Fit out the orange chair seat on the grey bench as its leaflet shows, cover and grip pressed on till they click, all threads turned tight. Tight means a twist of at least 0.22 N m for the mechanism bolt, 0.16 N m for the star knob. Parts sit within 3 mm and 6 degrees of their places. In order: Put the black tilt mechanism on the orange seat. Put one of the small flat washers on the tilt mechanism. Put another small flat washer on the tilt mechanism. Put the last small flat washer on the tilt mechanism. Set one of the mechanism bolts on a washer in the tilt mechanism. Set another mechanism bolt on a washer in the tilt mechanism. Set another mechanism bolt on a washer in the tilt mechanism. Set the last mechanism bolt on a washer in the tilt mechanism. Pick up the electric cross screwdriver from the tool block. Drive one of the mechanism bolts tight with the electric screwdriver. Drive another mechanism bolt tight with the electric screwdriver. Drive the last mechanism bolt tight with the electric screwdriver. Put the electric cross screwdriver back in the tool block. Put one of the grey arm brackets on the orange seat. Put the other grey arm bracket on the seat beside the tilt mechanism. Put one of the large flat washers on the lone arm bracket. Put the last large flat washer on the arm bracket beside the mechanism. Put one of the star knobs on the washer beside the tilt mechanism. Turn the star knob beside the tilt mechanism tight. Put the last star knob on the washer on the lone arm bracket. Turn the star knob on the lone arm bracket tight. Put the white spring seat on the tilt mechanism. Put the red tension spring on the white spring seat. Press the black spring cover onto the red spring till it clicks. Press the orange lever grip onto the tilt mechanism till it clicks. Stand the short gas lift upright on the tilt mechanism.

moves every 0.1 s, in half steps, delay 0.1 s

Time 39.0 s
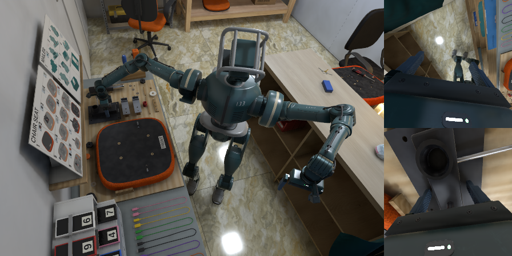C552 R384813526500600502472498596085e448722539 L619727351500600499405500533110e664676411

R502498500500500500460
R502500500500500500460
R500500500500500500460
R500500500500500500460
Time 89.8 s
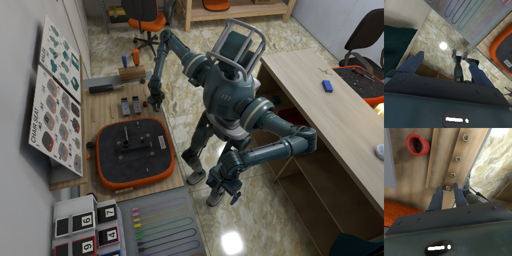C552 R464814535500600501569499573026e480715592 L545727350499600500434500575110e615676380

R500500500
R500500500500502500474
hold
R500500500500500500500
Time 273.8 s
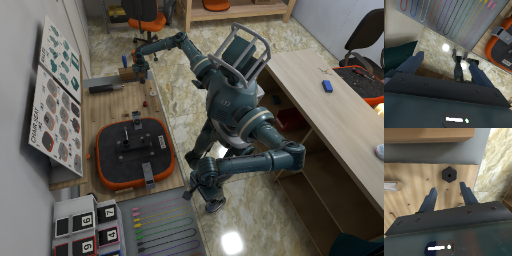C552 R433804601501600501586499551056e501719594 L525727345499600500448500585110e599676362

Re498500500
hold
hold
hold
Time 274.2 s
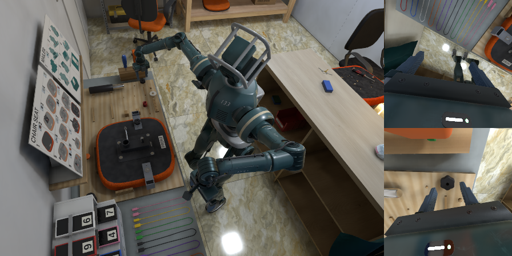C552 R433805604501600501586499552056e500719594 L525727345499600500448500585110e599676362

hold
R500514500
R498530498
R498538498
R498536498
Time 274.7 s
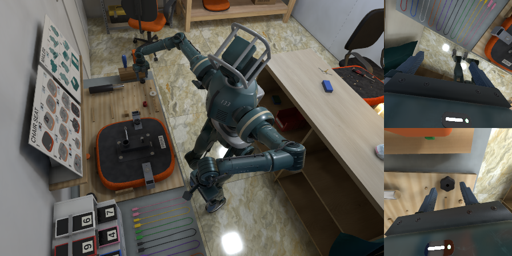C552 R433808604501600502586499552056e498720593 L525727345499600500448500585110e599676362

R500528500
R500520500
R500510500
hold
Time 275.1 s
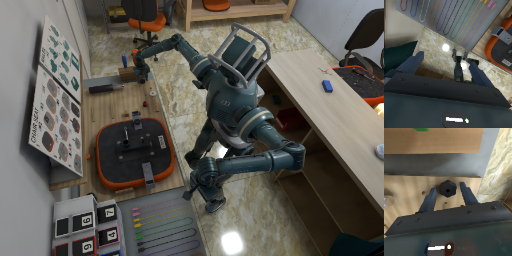C552 R433814604501600502586499552056e495721591 L525727345499600500448500585110e599676362

hold
R500500500500500500460
R500500500500500500460
R500500500500500500460
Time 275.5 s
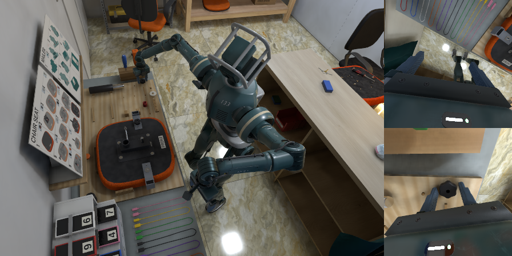C552 R432815604500600502586499552046e495721591 L525727345499600500448500585110e599676362

R500500500500500500460
R500500500500500500490
R500500500500500500490
R500500500500500500490
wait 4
R500494500
R500484500
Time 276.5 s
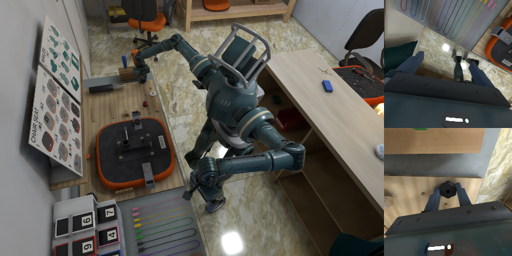C552 R432815604501600502586499552037e495721591 L525727345499600500448500585110e599676362

R501470496500496500500
R503458488500492500500
R504454470500482500500
R507460450500470500500
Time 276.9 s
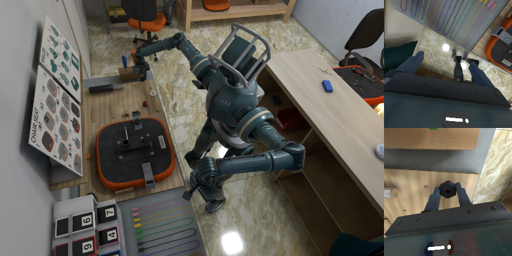C552 R433807602500600502583499555037e498719593 L525727345499600500448500585110e599676362

R510468426500456500500
R513474411500444500500e518500510
R517478401500438498500e511504504
R517478393498434498500
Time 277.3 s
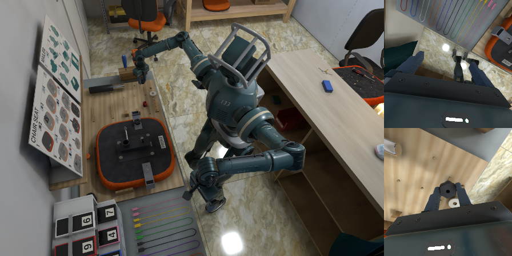C552 R435801585500600502558499581037e503718595 L525727345499600500448500585110e599676362

R517478391498432500500
R515476391498432500500
R515476391500434500500
R516476389500432500500
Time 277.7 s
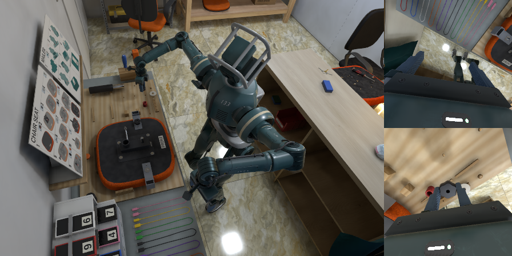C552 R439796561500600501510499599037e502718595 L525727345499600500448500585110e599676362

R517478391500434498500
R517478391498434498500
R517476391498432500500
R515476391500432500500
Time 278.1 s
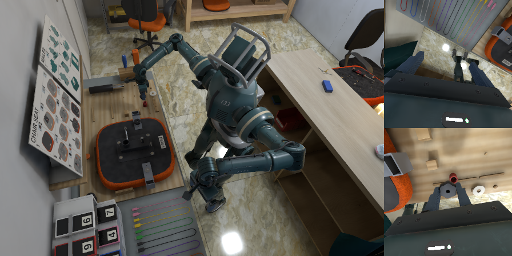C552 R442791537500600501460499592037e493719590 L525727345499600500448500585110e599676362

R515476391500432500500
R517478393500434500500e435502449
R517478393498434500500e435498441
R515476395498432500500e437498433
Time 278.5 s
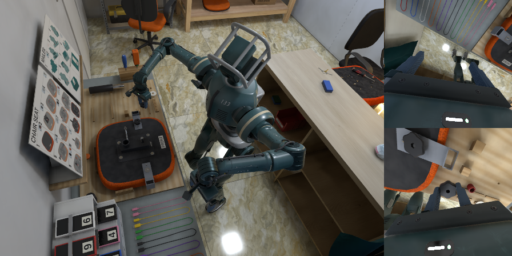C552 R446786513500600501420499560037e480721581 L525726345499600500448500585110e599676362

R517476393500432500500e438498427
R517476393500432500500
R515476393500432500500
R515476391500432500500
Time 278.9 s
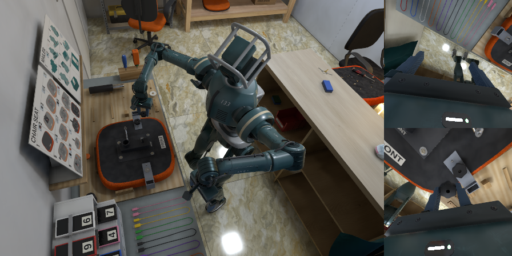C552 R449781490500600501401500513037e467720564 L525727345499600500448500585110e599676362

R518476389500432500500
R517478391498434500500e464488400
R516476389498432500500e475484398
R515476391500432500500
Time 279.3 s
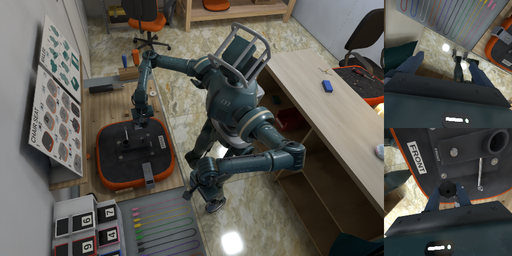C552 R453776465500600501408501462037e458719542 L525726345499600500448500585110e599675362

R517476391500434500500
R517476391498432500500
R517478391498432500500
R515482393500432502500e517486395
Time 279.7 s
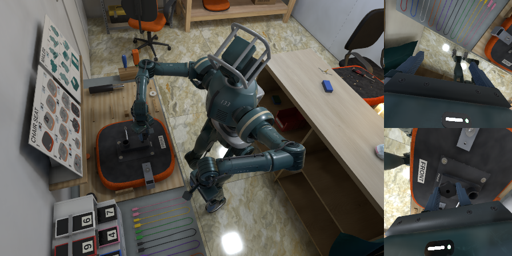C552 R457771441501600501438501421037e455717518 L525727345499600500448500585110e599676362

R515490391498432502500e524490391
R515502393498432502500e531502394
R514530409498442500500e534514411
R512556427500454500500
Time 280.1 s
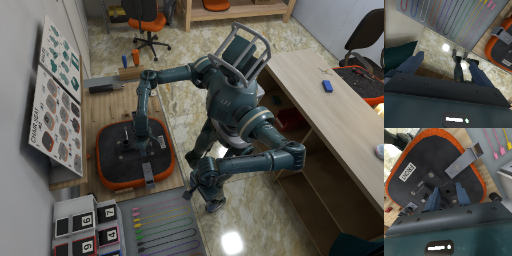C552 R460770418500600501485501401037e461715495 L525727345499600500448500585110e599675362

R505558458500472502500
R501550484
R498528500498498500500
hold
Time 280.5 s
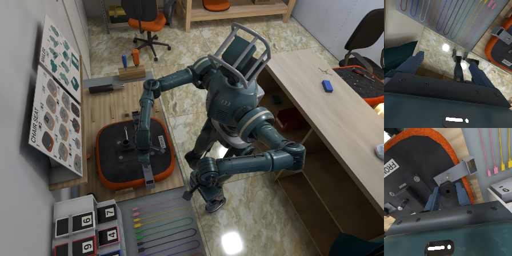C552 R462781410500600501502501400037e466721484 L525727345499600500448500585110e599676362

hold
hold
R500514500
R500526500
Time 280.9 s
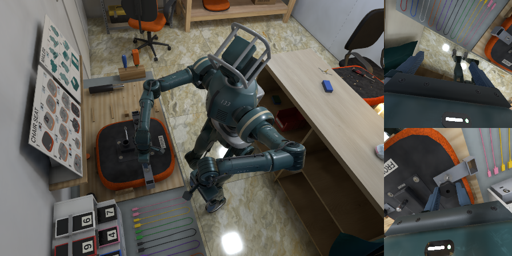C552 R461781410500600500502500400037e466722485 L525727345499600500448500585110e599676362

R502530500
R502528500
R502530500
R500528500
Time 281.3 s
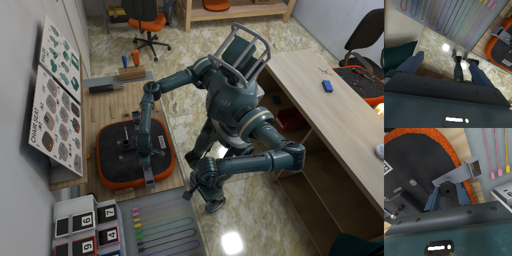C552 R462788410500600501502501400037e466725484 L525727345499600500448500585110e599676362

R500526500
R500522500
R500518500
R500516500
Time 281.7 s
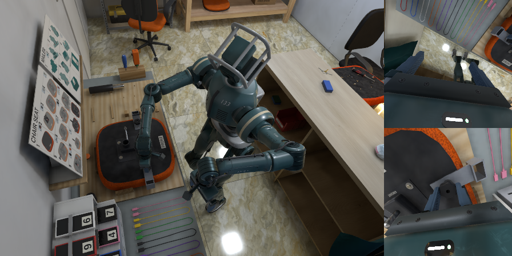C552 R462793410500600501502501400037e467728484 L525727345499600500448500585110e599676362

R500512500
hold
hold
hold
R500504500502546502500e501494494
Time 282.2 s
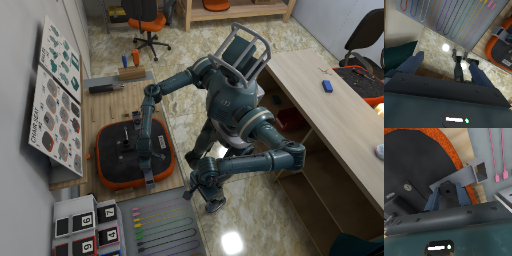C552 R462795410500600501502501400037e467729484 L525727345499600500448500585110e599676362

R500504500502592502500
R500504500500610500500
R500504500500614500500
R500504500500612500500e500500498
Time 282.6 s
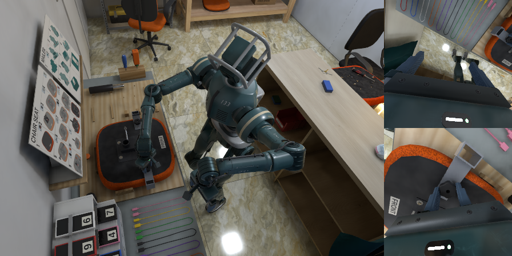C552 R462795410500600501441501419037e467729484 L525727345499600500448500585110e599676362

R500502500500612500500
R500502500500612502500
R500502500500612502500
R500502500500612502500e500500500
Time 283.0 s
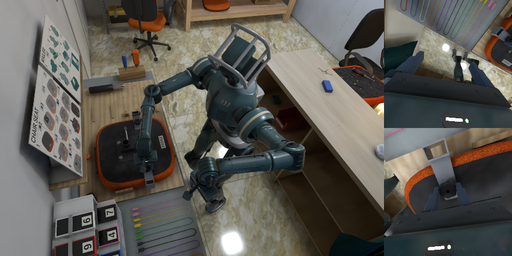C552 R462795410500600501401500489037e467730484 L525727345499600500448500585110e599676362

R500502500500612502500
R500502500500614502500
R500502500500612502500
R500502500500610500500e500500500
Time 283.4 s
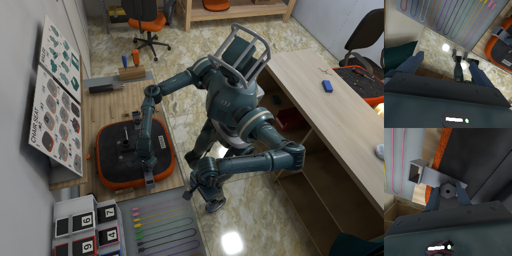C552 R462795410500600501426499567037e467730484 L525727345499600500448500585110e599676362

R500502500500612500500
R500502500500612500500
R500502500500610500500
R500502500500612500500
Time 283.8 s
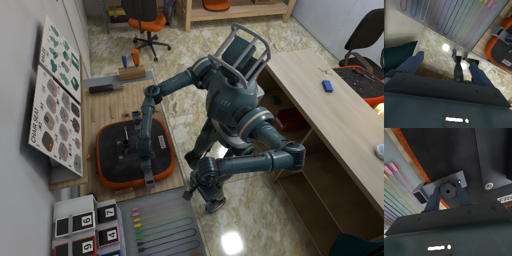C552 R462795410500600501500499600037e467731484 L525727345499600500448500585110e599676362

R500502500500612502500e500500498
R500502498500610500500
R500502498500604500500
R500502498500570502500
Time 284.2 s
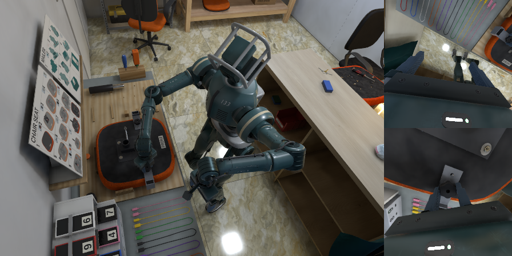C552 R462795410500600501574499568037e467732484 L525727345499600500448500585110e599676362

R500502498500530500500
hold
hold
R500502498500500500513
